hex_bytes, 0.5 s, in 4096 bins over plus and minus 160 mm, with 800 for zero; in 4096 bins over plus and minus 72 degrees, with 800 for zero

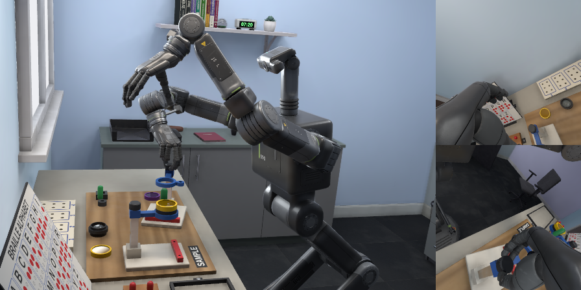R -127 490 1573, 0 100 1, 65 1 -76, 23, tips 14 26 124, 24 64 125, 7 64 125, -10 40 63, -21 39 57. L -167 226 1275, 0 100 0, 91 0 42, 96, tips 15 12 123, 21 -106 124, 4 -106 125, -13 -107 122, -28 -104 102. Base. Camera 669, 2 25 97, 100 -7 0

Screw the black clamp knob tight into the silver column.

801803803805806D51EB28008008008017F08057FB7EF7FD8027FF7C17FB8107D4801800801800800800000800800800800800800800800800800800800800800800800800800
